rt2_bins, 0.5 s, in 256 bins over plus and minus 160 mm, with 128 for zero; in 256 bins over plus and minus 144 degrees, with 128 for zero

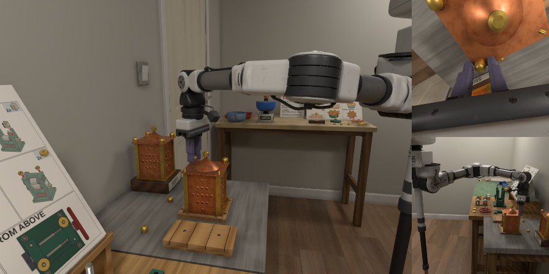R 787 42 943, 0 0 -100, 30 95 0, 24. Base. Camera 557 794 1188, 24 -94 -23, -97 -24 -2

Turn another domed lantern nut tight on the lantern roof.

0 128 128 128 128 128 181 199 128 128 128
